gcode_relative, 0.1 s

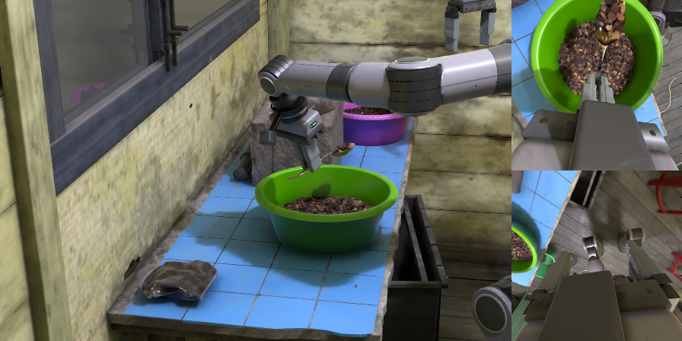R 396 77 332, 0 0 -100, 0 -100 0, 94. L 346 542 164, 7 -39 -92, -98 -19 1, 8. Camera -940 1460 747, 80 -49 -35, -53 -85 -3

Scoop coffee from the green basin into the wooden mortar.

T2 G91 G1 X12.3 Y-5.8 Z6.0 A0.0 B-0.1 C1.0 S0.0
